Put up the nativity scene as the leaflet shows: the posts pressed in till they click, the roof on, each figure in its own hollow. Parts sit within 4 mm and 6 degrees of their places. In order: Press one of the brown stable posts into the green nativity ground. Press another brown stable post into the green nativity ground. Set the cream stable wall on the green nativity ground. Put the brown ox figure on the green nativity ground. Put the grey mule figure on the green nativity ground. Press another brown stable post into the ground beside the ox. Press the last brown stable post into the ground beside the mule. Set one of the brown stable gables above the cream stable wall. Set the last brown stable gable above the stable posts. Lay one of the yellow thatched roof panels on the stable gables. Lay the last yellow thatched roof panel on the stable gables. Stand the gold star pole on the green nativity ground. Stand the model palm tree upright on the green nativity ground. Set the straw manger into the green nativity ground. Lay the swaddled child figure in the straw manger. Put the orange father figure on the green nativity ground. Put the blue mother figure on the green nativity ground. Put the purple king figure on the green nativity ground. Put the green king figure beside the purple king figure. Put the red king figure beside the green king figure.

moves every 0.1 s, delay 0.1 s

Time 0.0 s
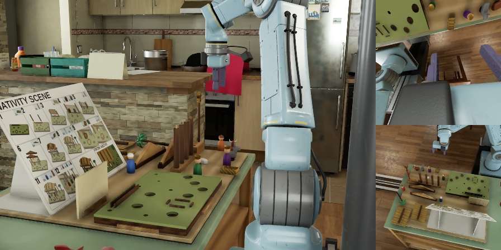C512 R520545565500600500530500595072e548486489

hold
B500497500
B500488500
B500477500
B500465500
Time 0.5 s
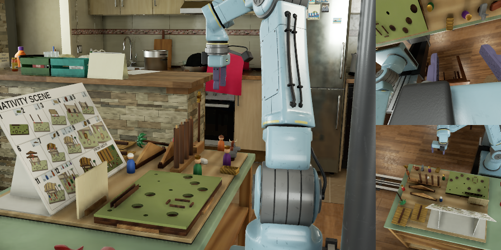C512 R521544570500600500530500595072e549486494

B500455500
B500448501
B500443501
B500440500
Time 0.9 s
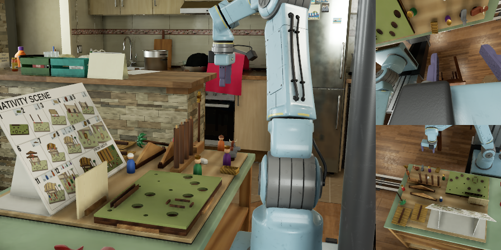C512 R527545588500600500530500595072e554486509

B500439500
B500438501
B500441501
B500449500
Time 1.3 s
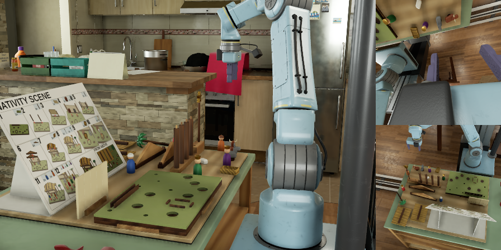C512 R536545617500600500530500596072e564486541

B500456500
B500465500
B500475500
B500486500
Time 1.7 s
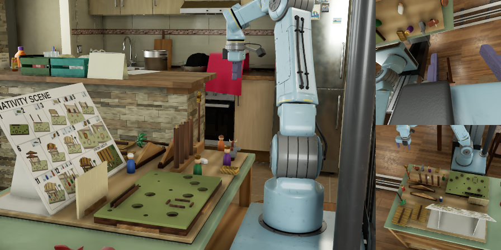C512 R541545632500600500530500596072e569486556

hold
hold
R499498498500500500460 B500500500
R497497497500500500460
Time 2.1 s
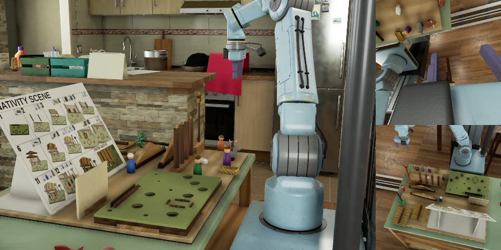C512 R541544633500600500530500596072e569486557

R490497489500500500460
R481499479500500500469
R473500470
R468500464
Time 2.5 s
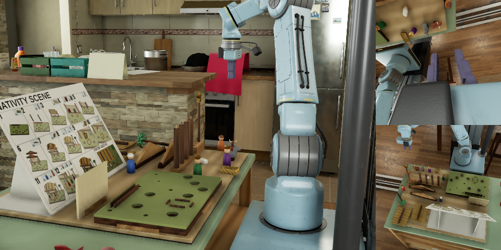C512 R533544625500600500530500595026e567483551

R465499460
R465499460
R464500459
R464500459
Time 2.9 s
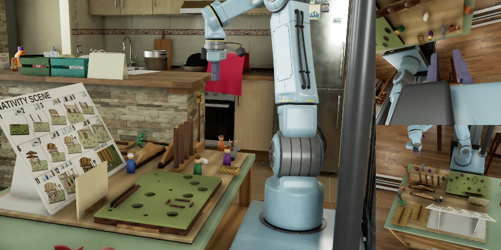C512 R520543609500600500530500595026e563480542

R463502459
R465506461
R467516463
R469526465
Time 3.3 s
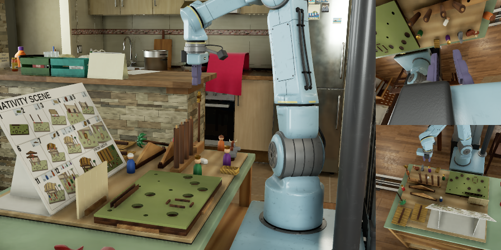C512 R504546591500600500530500595026e559478534

R473533469
R475537471e493503511
R481535479
R487531487
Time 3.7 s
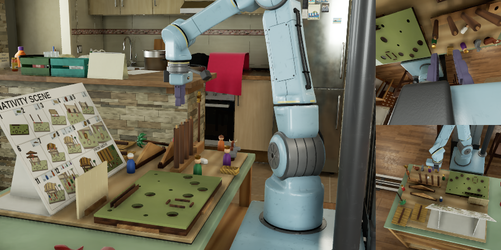C512 R492561578500600500530500596026e556478536

R493519493
R498509497
R501503499
R500501500
